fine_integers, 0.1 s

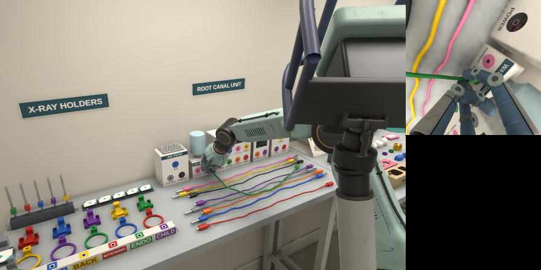R 644 115 46, 60 -1 -80, 80 0 60, 30, tips 0 27 99, 10 -18 138, -9 -18 138. Base. Camera -197 583 553, 83 -44 -36, -47 -88 -2
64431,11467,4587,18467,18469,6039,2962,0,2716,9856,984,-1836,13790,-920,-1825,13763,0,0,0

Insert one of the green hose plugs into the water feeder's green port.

64257,11425,4497,18400,18379,6188,1089,0,2768,9931,378,-606,14114,-302,-593,14095,-7,-1,1
